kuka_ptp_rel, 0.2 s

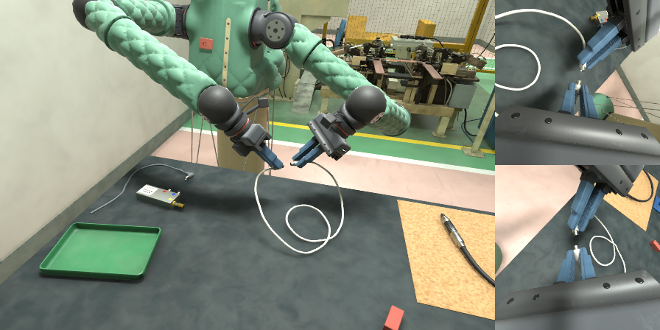R joints 102 -6 -113 76 -33 38 -95, 698 446 117, -25 65 -72, 60 68 41, 12. L joints 10 61 6 110 -81 88 -15, 658 499 117, 22 -62 -75, -66 -66 36, 11. Torso joints 607. Camera 1392 645 534, -80 -32 -51, -38 92 2

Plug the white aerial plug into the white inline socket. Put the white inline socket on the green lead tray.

R: PTP_REL {A1 0.12, A2 0.51, A3 -0.03, A4 1.51, A5 -1.03, A6 -3.33, A7 -0.26}
R: GRIP(0.0)
L: PTP_REL {A1 0.59, A2 -0.08, A3 -0.54, A4 -0.23, A5 0.45, A6 -0.23, A7 2.95}
L: GRIP(0.0)
